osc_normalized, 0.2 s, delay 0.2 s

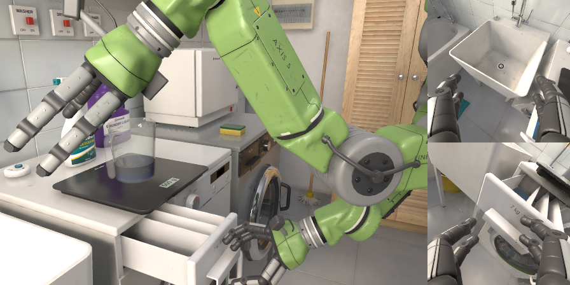R 440 252 779, 82 30 -50, 53 -73 43, 76, tips 18 -46 147, 18 46 147, -18 46 147, -18 -46 147. L 559 531 1109, 61 35 -71, 50 -87 0, 126, tips 18 74 147, 18 -74 147, -18 -74 147, -18 74 147. Camera 227 793 1211, 42 -86 -29, -90 -44 0

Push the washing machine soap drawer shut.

[0.140, -0.001, -0.002, 0.000, 0.000, 0.000, -0.21, 0.000, 0.000, 0.000, 0.000, 0.000, 0.000, 0.000, 0.000, 0.000, 0.000, 0.000, 0.000, 0.000, 0.000, 0.000, 0.000, 0.000, 0.000, -1.00, 0.000, 0.000, 0.000, 0.000, 0.000, 0.000, 0.000, 0.000, 0.000, 0.000, 0.000, 0.000]
